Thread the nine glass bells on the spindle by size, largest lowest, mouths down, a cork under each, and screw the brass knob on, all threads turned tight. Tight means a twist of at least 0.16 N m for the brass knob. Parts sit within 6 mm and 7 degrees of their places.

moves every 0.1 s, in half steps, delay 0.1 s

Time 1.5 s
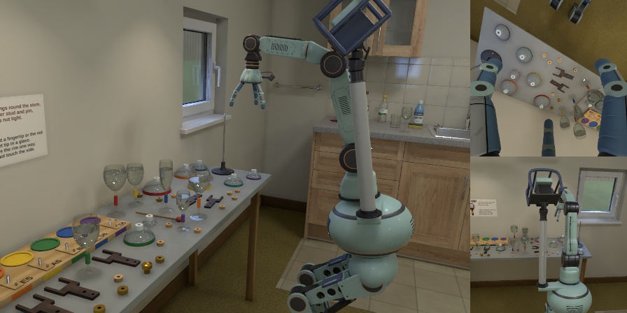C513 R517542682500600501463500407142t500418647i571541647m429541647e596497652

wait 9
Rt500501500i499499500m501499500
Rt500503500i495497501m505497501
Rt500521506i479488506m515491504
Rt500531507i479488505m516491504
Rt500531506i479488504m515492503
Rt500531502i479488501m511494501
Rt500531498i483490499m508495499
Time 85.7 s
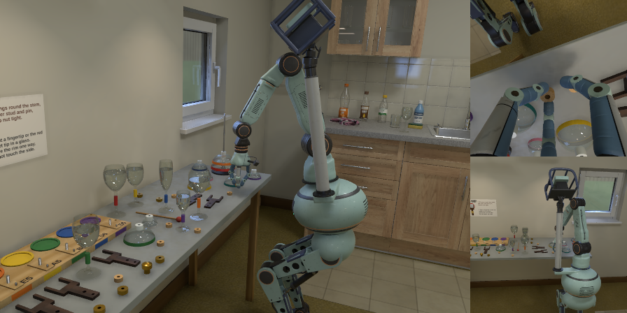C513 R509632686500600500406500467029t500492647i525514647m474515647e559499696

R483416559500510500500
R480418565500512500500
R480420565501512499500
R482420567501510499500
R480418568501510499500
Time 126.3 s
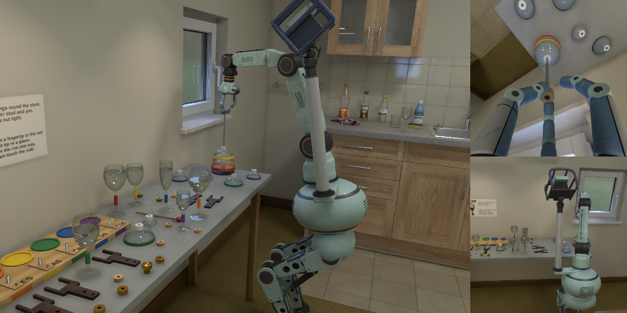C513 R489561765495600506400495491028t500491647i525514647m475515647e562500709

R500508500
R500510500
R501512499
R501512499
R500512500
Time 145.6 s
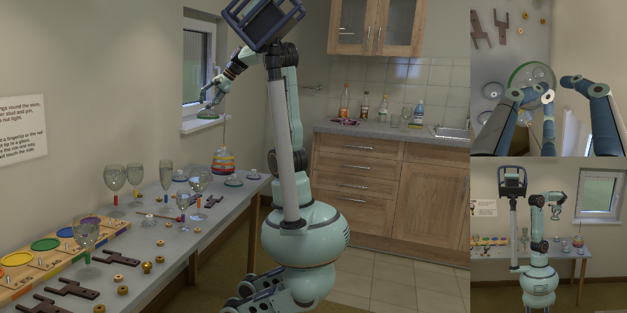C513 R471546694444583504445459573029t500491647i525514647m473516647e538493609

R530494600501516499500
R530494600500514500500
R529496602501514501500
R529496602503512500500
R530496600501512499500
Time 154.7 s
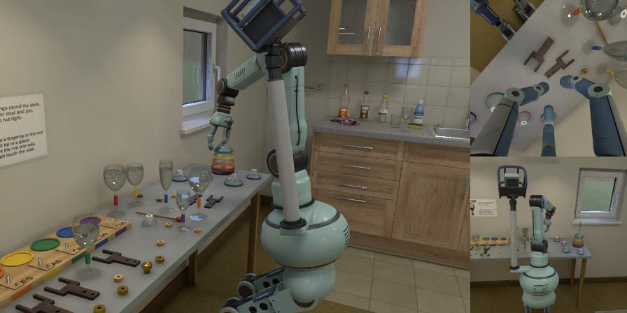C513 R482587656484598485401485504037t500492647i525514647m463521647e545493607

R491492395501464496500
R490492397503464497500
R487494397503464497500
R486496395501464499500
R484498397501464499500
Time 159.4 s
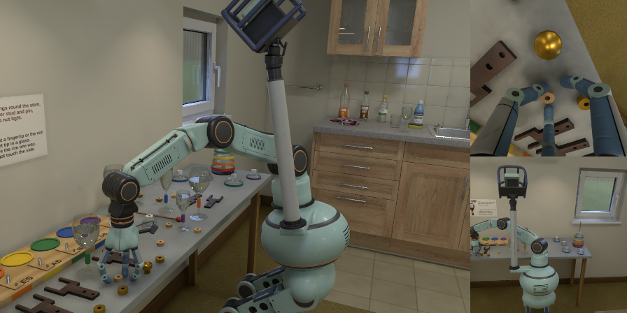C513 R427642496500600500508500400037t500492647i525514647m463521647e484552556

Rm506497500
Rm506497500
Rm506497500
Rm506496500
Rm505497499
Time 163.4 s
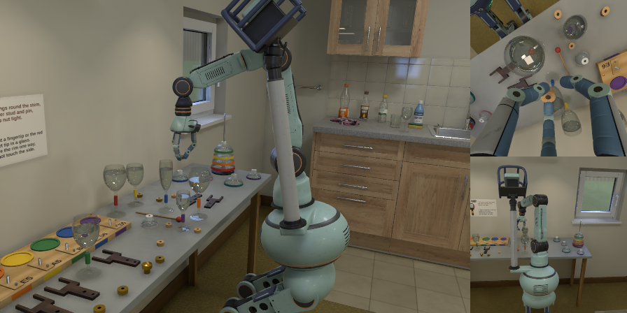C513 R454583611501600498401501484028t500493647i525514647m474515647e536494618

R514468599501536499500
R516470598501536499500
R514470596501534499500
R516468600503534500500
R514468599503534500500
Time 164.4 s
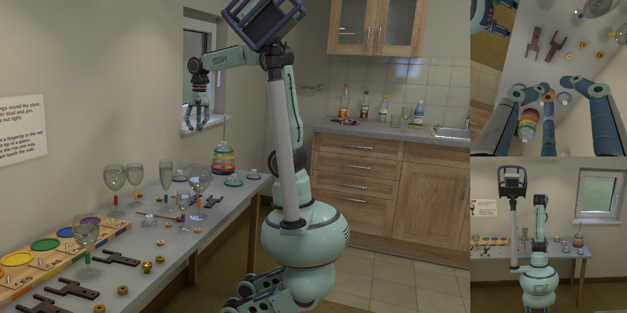C513 R463566664500600498412501547028t500493647i525514647m474515647e535494618

R514468602501534499500
R514468602503532500500
R514470602503532500500
R517468602500534500500
R516470600500532500500
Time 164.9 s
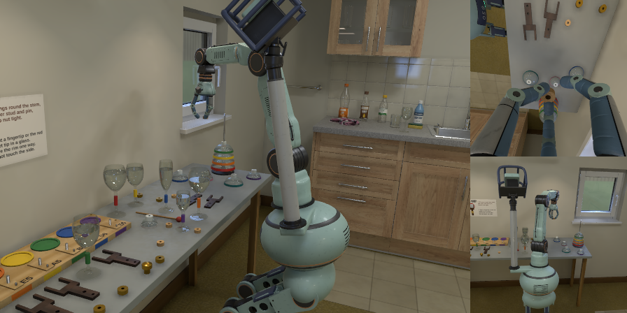C513 R468557692500600498431501572028t500493647i525514647m474515647e526498629

R516470600501532499500
R513474586501528499500
R510480569501522499500
R506488540501512501500
hold
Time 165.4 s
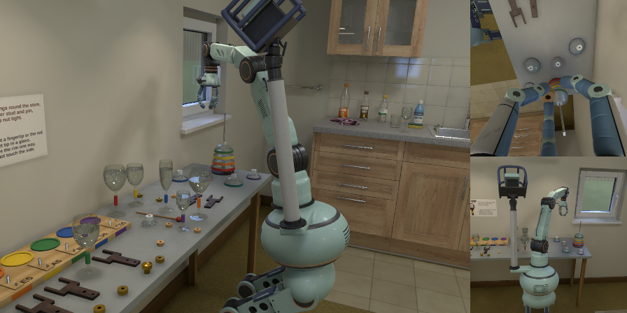C513 R472550716499600497453502588028t500493647i525514647m474515647e518506647

hold
R500500497501500499500
hold
hold
hold
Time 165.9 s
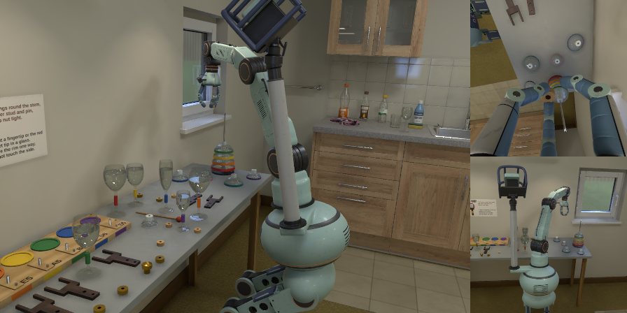C513 R472549717499600498454501589028t500493647i525514647m474515647e518506647

B500497500
B500492500
B500486500
B500481500
B499476500
B499473500
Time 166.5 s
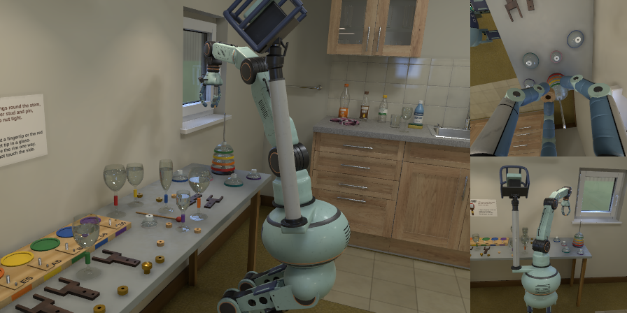C513 R474549722499600498454501589028t500493647i525514647m474515647e520506652

B500469500
B500467500
B500465500
R500500500 B499463500
B499464500
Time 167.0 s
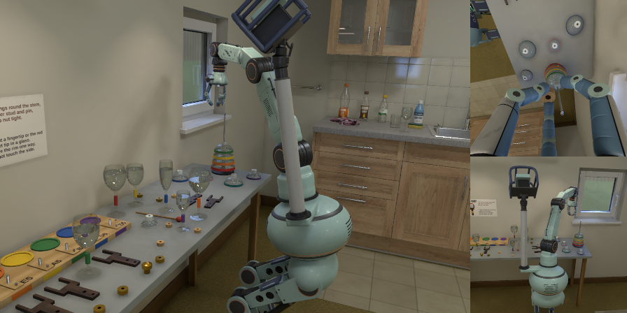C513 R480549738499600498454501589028t500493647i525514647m474515647e527506668

B499465500
B500467500
R499500499 B500469500
B500473500
B500477500
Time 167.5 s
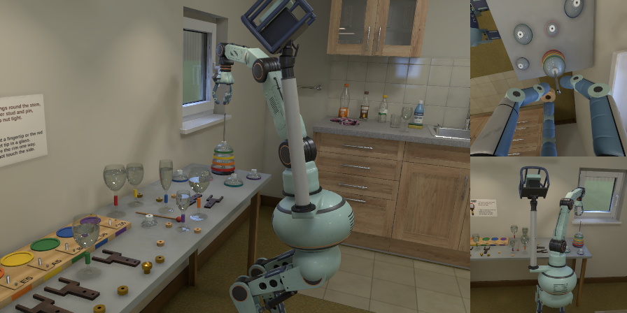C513 R487549755499600498454501589028t500493647i525514647m474515647e534506685

B500481500
B499486500
B499492500
hold
hold
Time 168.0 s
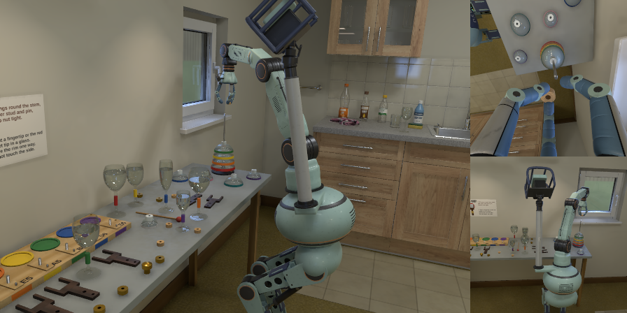C513 R491549764499600498454502589028t500493647i525514647m474515647e537506694

hold
hold
hold
hold
R500524500
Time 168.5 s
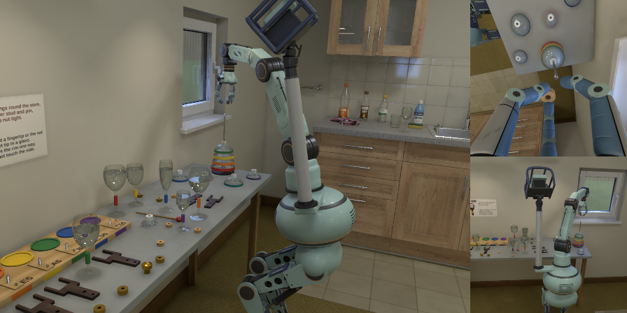C513 R491549763499600498454501589028t500493647i525514647m474515647e537506694

R499546501
R499548501
R500536500
R500520500
hold
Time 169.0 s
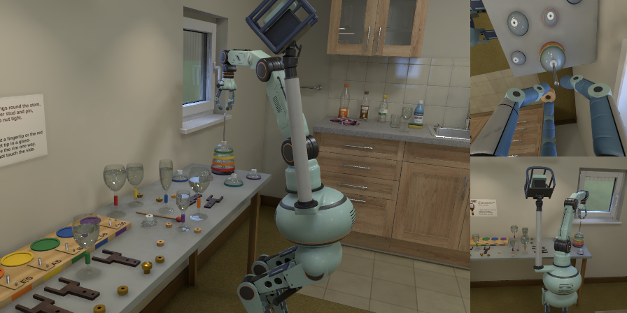C513 R490558764499600498454502589028t500493647i525514647m474515647e538505692

hold
hold
R492502503
R482504504
R480506506
R483504506503500500500
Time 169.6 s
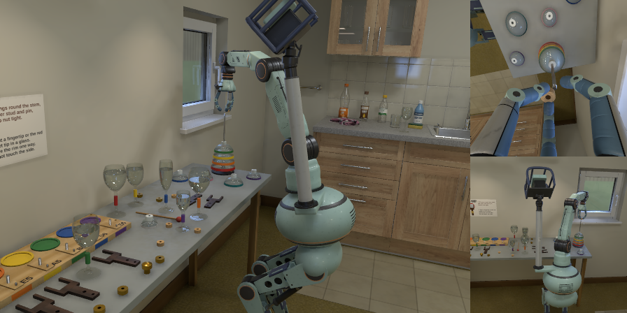C513 R489559764499600498454501589028t500493647i525514647m474515647e536506693

R489502503
R494500500500500500500
R500500500
hold
hold
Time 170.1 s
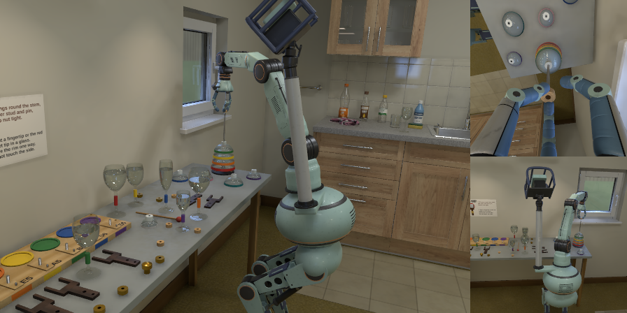C513 R486560765499600499454501589028t500493647i525514647m474515647e535507695

R500504500
R500506500
R500508500
R500508500
R500510500
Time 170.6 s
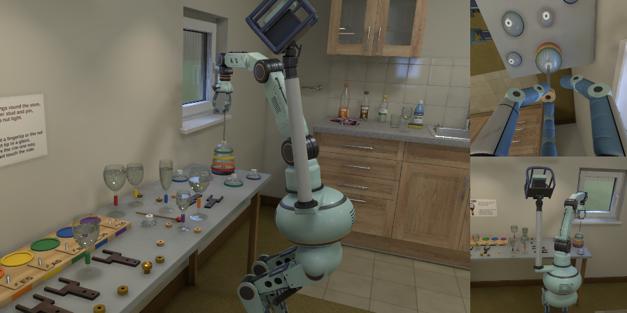C513 R486561765499600499454501589028t500493647i525514647m474515647e535507694

R500510500
R500512500
R500512500
R500510500
R501506499
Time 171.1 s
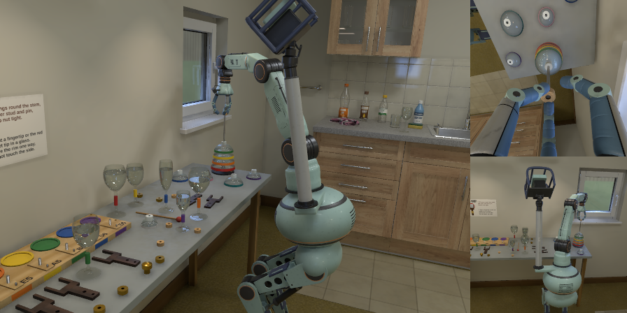C513 R486564765499600499454501589028t500493647i525514647m474515647e535507694

hold
hold
hold
R501506501503500508500
R503514500507500518500
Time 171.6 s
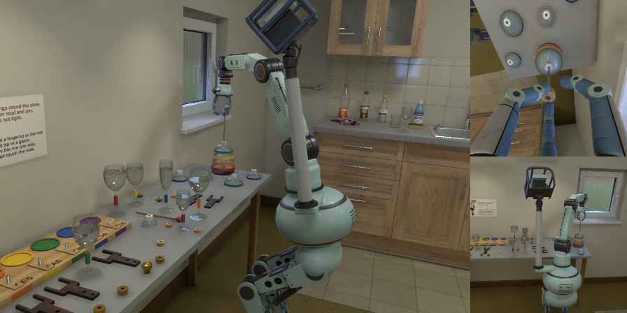C513 R486565765499600499454501589028t500493647i525514647m474515647e535507694

R506520497510500524500
R506524497511500528500
R504526499513500532500
R504526499513500532500
R506526497513500532500
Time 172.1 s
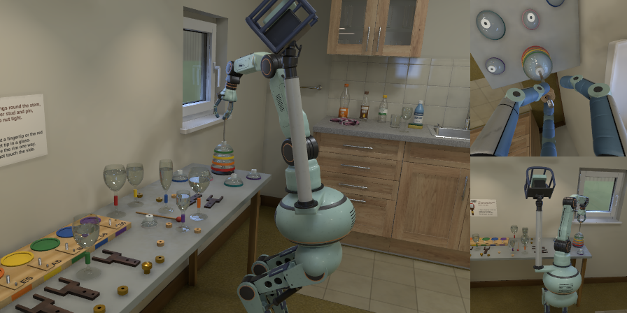C513 R487570765477597507456483588028t500493647i525514647m474515647e543501685

R506526497513500532500
R506528497511500531500
R504534499510502527500
R503550500509502517500
R503566500504500507500
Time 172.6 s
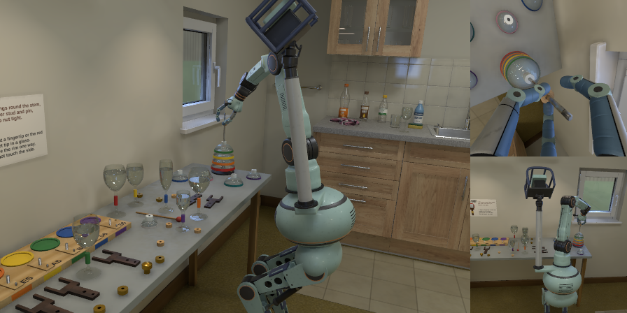C513 R487578765450585518464462585027t500494646i525514647m473515647e548497677

R501572501
R501570501
R500554500
R500536500t500496500m503499499
R500524500t500495500m505498499
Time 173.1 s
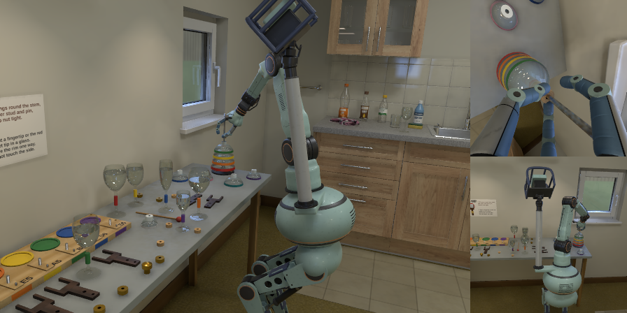C513 R487595765448583519465459584027t500494646i525514647m474515647e546499682

R500516500m506497498
Rt500498499m507496498
Rt500501500m506495498
Rt500503500
hold
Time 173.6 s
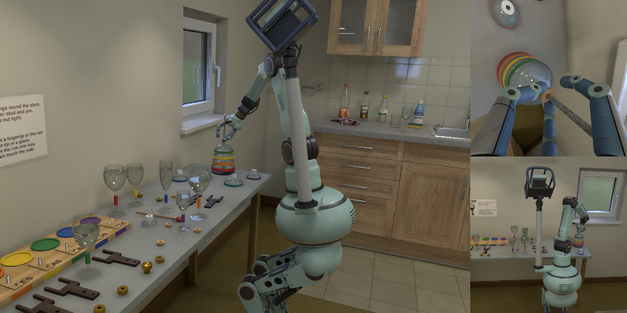C513 R487599765448583519465459584029t500489646i525514647m476515646e545500684

Rt500504500m495503500
Rt500506499
Rt500507498
Rt500506497m496503499
Rt500504498m495503500
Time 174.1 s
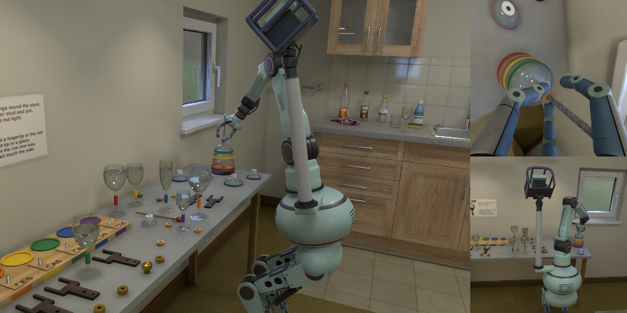C513 R487599765448583519465459584029t500494647i525514647m472517647e545500684

Rt500500498m494503500
Rt500497499m494503500
Rt500495500
Rt500493502
Rt500495502
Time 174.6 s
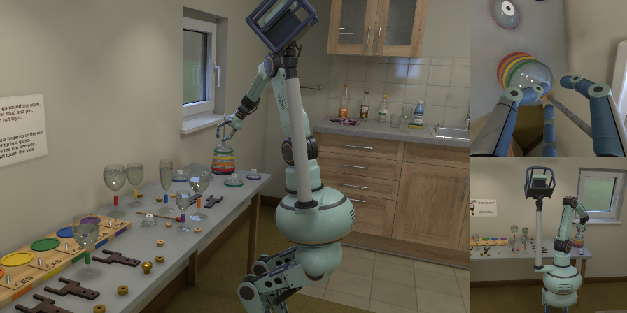C513 R487599765448583519465459584036t500492645i525514647m465522646e545500684

Rt500500501
Rt500504500m499500500
hold
R503498497
R516486484
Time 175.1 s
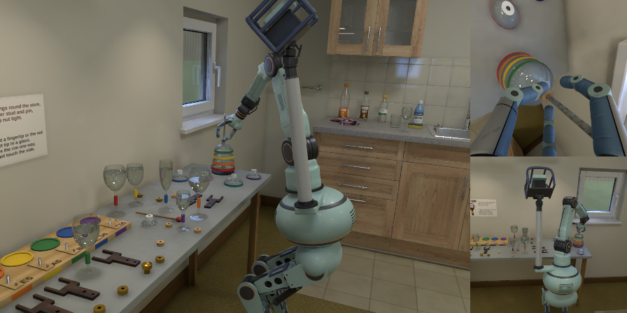C513 R487599765448583519465459584037t500491647i525514647m463522646e545500684

R531474469
R544464453500496500500
R549464442500492500500
R548480438500480500500
R544500436500470500500
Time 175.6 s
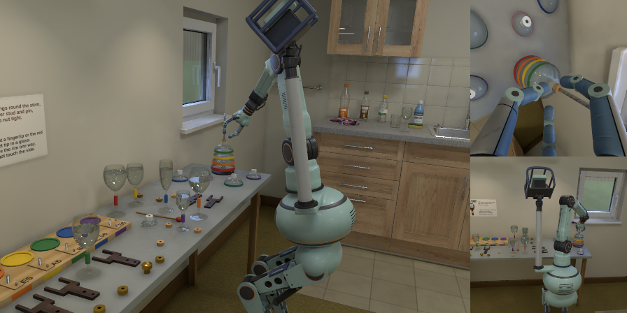C513 R497591753446583517462458583037t500492647i525514647m463522646e550496673

R537516443500464500500
R531526449500464500500
R525534452499464499500
R521542456499464499500
R517550460499462499500
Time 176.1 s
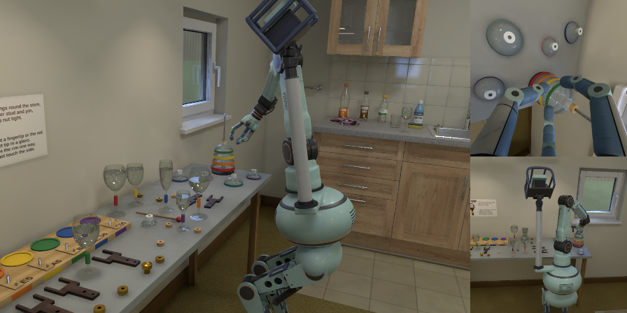C513 R506597738444583500438458566037t500492647i525514647m463522646e552495668

R515554465500462500500
R514556463500464500500
R514556460500464500500
R514558458500464500500
R514556458500466500500
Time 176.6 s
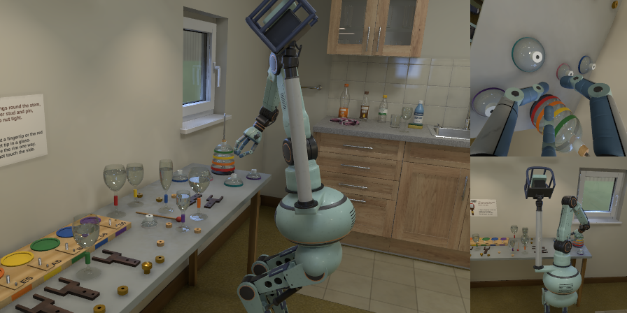C513 R510612727447583481419458541037t500492647i525514647m463522646e550497679

R511546463500472500500
R508534472500480500500
R504518484501488499500
hold
hold
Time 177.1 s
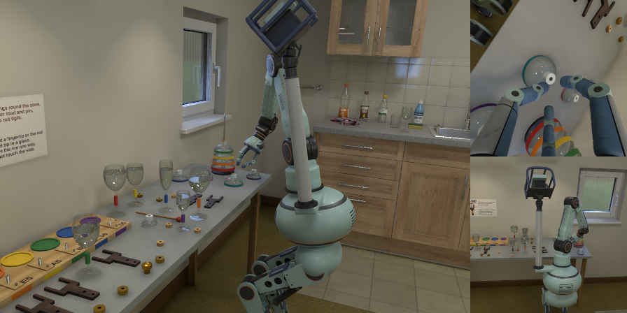C513 R512621720452583471413458524037t500492647i525514647m463522646e547500686

hold
R486518489
R472536477
R469542475
R474536480
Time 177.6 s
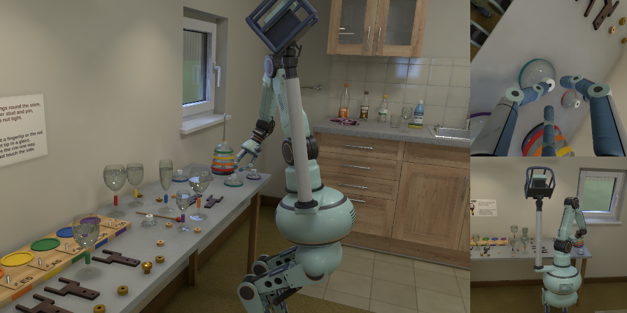C513 R508626717452583471413458524037t500492647i525514647m463522646e546501688

R480530486
R487522493
R494512497
R497504500
hold
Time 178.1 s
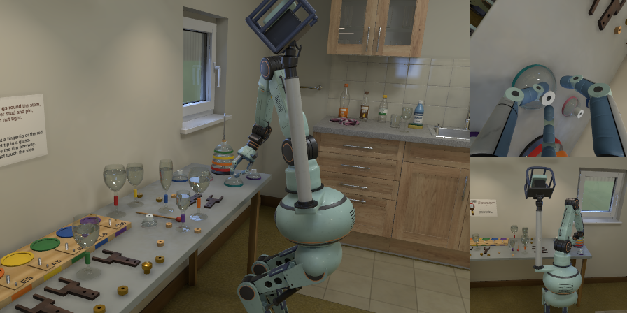C513 R504632714452583471413458524037t500492647i525514647m463522646e542504692

hold
Rm506496501
hold
Rm506496501
Rm507496500
R500500500499500499500m507495499
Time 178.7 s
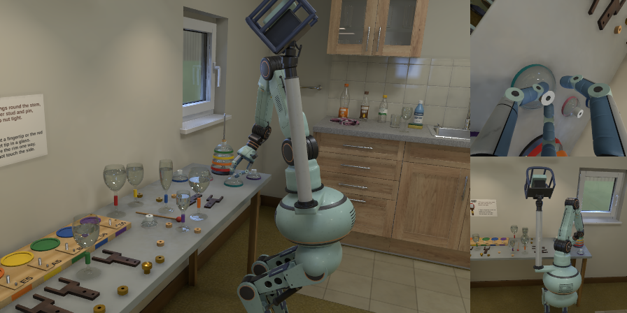C513 R504632714452583471413458524033t500492647i525514647m468519647e542504692

Rt500501499m507495499
hold
hold
Rt500503498
Rt500504498
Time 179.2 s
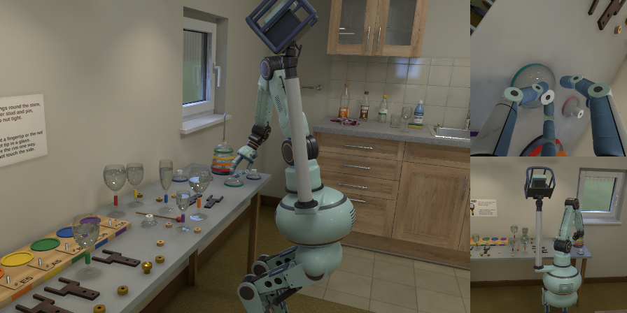C513 R504632714452583471412458524030t500491647i525514647m473517647e542504692

hold
Rt500505499
Rt500501500m493504500
hold
Rm492504500
Rm492504500
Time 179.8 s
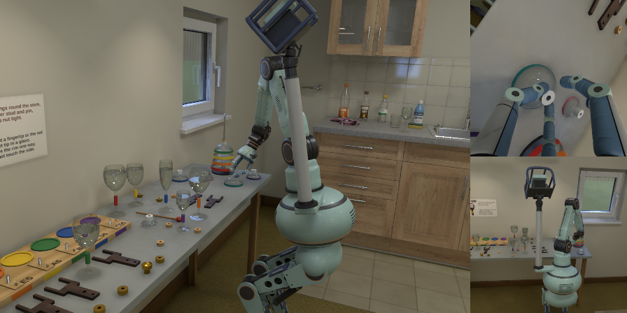C513 R504632714452583471412458524033t500492647i525514647m469519647e542504692

Rm495502500
Rm499501500
Rt500500501m501499500
Rt500499501m502499500
hold
Rt500499500
hold
Rt500499499
hold
R503498500t500500499
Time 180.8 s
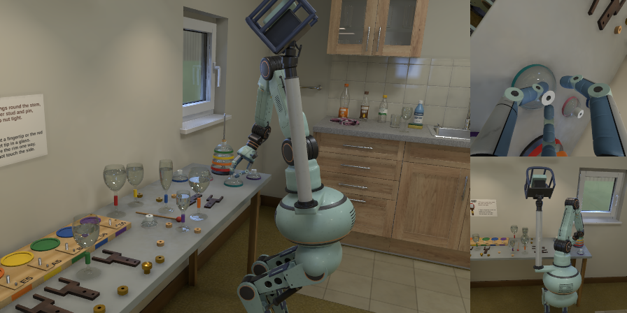C513 R504632714452583471412458524037t500491647i525514647m464521647e542504692

R508490503t500501500m499500500
R517478506
R527464515
R533458524m499500499
R530462524
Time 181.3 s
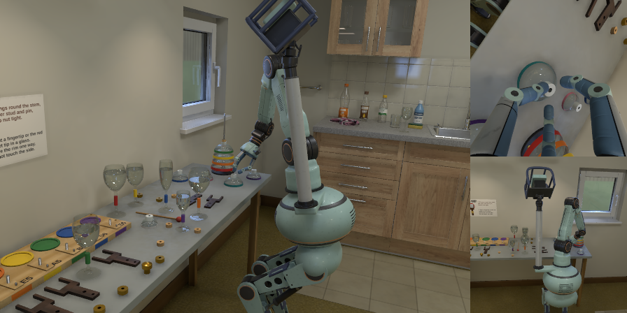C513 R509626717452583471412458525037t500492647i525514647m464521647e544502689

R521472518
R511484511
hold
hold
hold
hold
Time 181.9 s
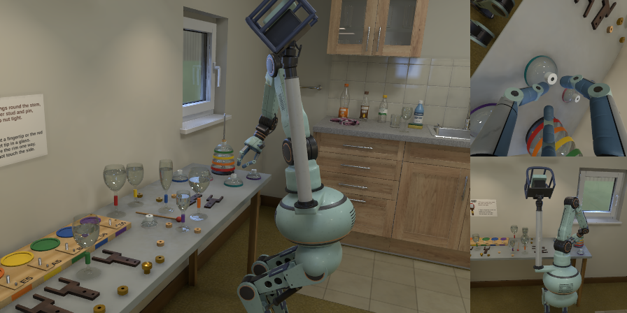C513 R513621720453583471412459524037t500492647i525514647m463521646e547500686

R489512492
R477524483
R473532479
R472532480
R477530483
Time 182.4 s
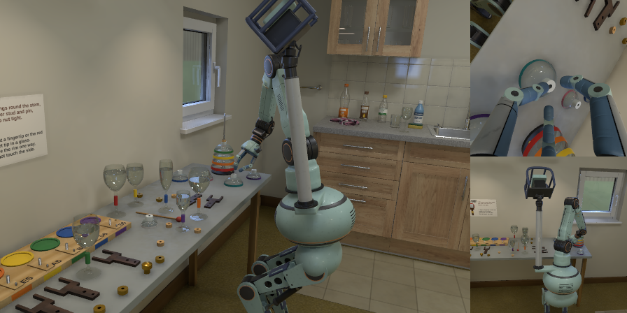C513 R508627716453583471412459524037t500492647i525514647m463521646e545501688

R483524489
R487518493
R491514494
R496508499
hold
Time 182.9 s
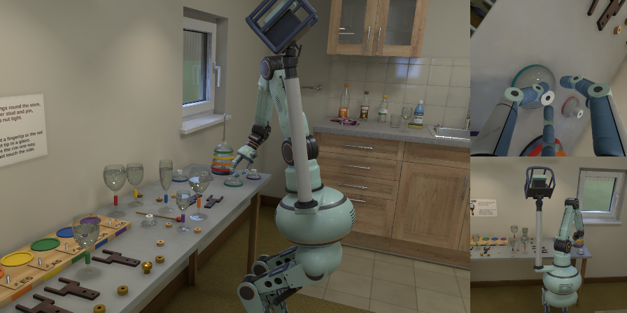C513 R504632714453583471412458524037t500492647i525514647m463521646e542504692

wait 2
Rm506496500
hold
Rm506496500
Rm506497500
Rm506497500
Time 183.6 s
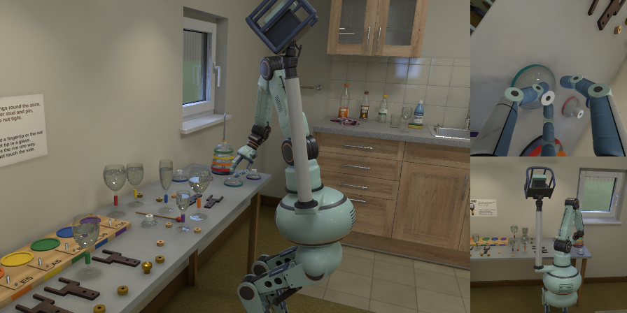C513 R504632714452583471412458524033t500492647i525514647m469518646e542504692

Rm505497500
Rm506497500
Rt500501500m507496500
Rt500502500m507496499
Rm508495498
Rt500504499m508494497
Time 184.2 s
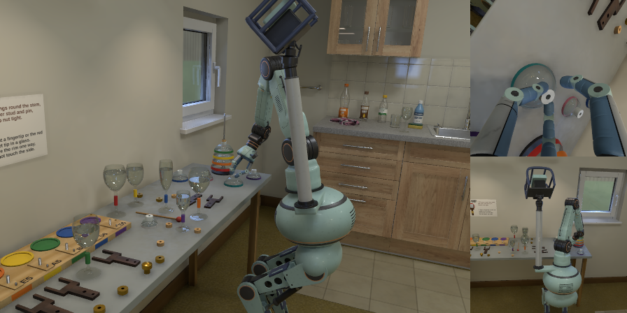C513 R504632714452583471412458524030t500491647i525514647m473516648e542504692

Rt500504498
R500496500
R500474500
R499450501501502501500
R499428507501508501500
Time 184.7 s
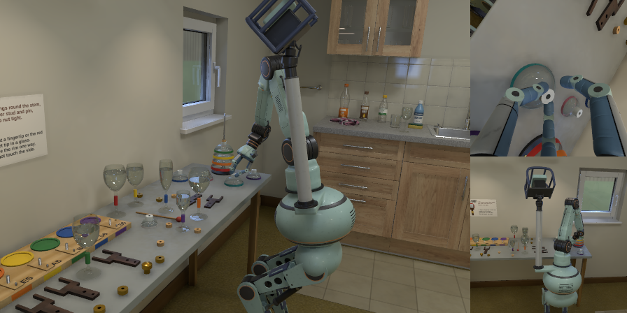C513 R504630714453583471412459524030t500491647i525514647m473516647e543503690

R497416514500514500500
R494408525497524500500
R492404534499530501500
R493402538500534500500
R490404538500536500500
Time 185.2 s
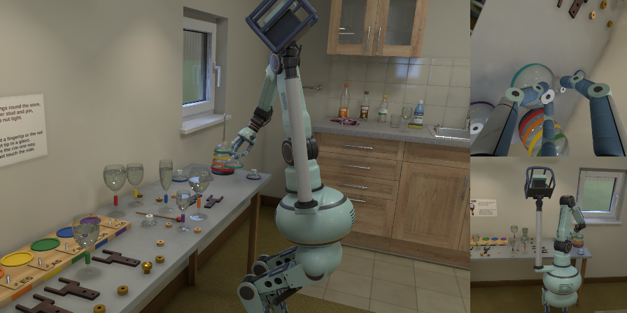C513 R503607719448583479418458539030t500491647i525514647m473516647e551496672

R490402538499536501500
R492404540499534501500
R492404540500536500500
R492404540500536500500
R490402538500534500500
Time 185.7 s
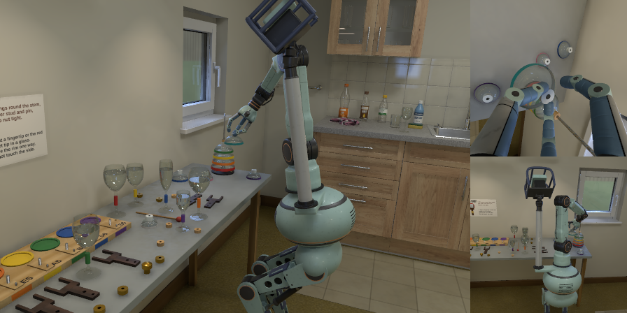C513 R501581731444583498435458564030t500491647i525514647m473516647e556494656

R490404541500532500500
R490406547499526501500
R493410552499518501500
R490422564500514500500
R486434576501512501500
